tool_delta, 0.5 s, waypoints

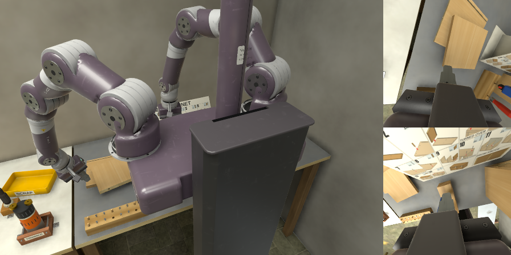R -106 619 884, -5 100 4, 96 3 27, 0. L -452 737 700, 21 91 36, 78 -38 51, 0. Base. Camera 1659, -1 57 82, 100 2 0

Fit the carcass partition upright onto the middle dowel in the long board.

R482368590511512485500 L499500500500500499500 B500500500
